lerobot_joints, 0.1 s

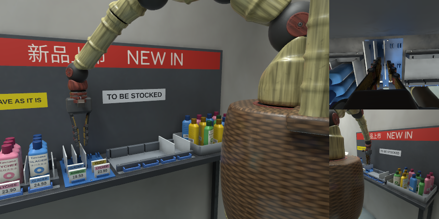R joints -13 51 27 55 0 47 37, 751 165 97, 0 0 -100, -42 -91 0, 18. Torso joints 417. Base. Camera -35 662 368, 58 -80 -16, -81 -59 0
{"j1.pos": -12.8, "j2.pos": 50.7, "j3.pos": 27.1, "j4.pos": 54.8, "j5.pos": 0.0, "j6.pos": 47.1, "j7.pos": 37.4, "grip.pos": 14, "t1.pos": 416.5, "forward.pos": 0.0, "left.pos": 0.0, "turn_left.pos": 0.0}

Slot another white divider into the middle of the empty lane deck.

{"j1.pos": -12.7, "j2.pos": 50.6, "j3.pos": 27.2, "j4.pos": 55.0, "j5.pos": 0.0, "j6.pos": 47.0, "j7.pos": 37.3, "grip.pos": 14, "t1.pos": 416.5, "forward.pos": -0.1, "left.pos": -0.2, "turn_left.pos": 0.0}
